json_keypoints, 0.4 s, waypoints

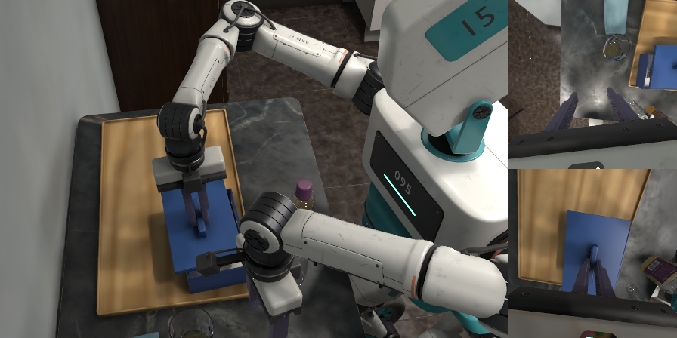R 452 -211 103, -5 5 -100, -99 15 6, 13. L 440 100 197, 0 0 -100, 0 -100 0, 70. Base. Camera 629 508 1047, -26 -62 -74, -92 38 0
{"right": {"points": [458.5, -216.1, 222.5, 468.8, -213.1, 101.8, 436.1, -208.1, 103.7]}, "left": {"points": [439.7, 99.5, 317.2, 440.1, 54.7, 197.2, 440.0, 144.5, 197.3]}, "base": [0.0, 0.0, 0.000]}

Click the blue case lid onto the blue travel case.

{"right": {"points": [442.9, -203.5, 216.1, 446.7, -199.4, 95.9, 427.0, -196.4, 97.0]}, "left": {"points": [439.9, 99.7, 317.3, 440.0, 54.7, 197.3, 439.9, 144.6, 197.3]}, "base": [-0.1, 0.0, 0.000]}
